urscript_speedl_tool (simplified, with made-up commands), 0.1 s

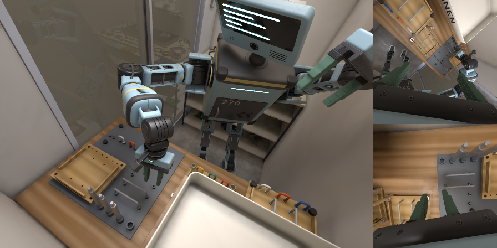R -58 557 288, -6 97 -22, -95 1 31, 34. L 322 198 333, -43 90 -1, -89 -42 -17, 110. Base. Camera 780, 7 70 71, 100 -10 0

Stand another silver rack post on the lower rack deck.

right: speedl(in_tool([0.176, 0.164, 0.039, -0.03, -0.07, 0.22]), a=5)
right: rq_move(177)
left: speedl(in_tool([0.000, 0.000, 0.000, 0.00, 0.00, 0.00]), a=5)
left: rq_move(0)
set_base([0.000, 0.000, 0.00])
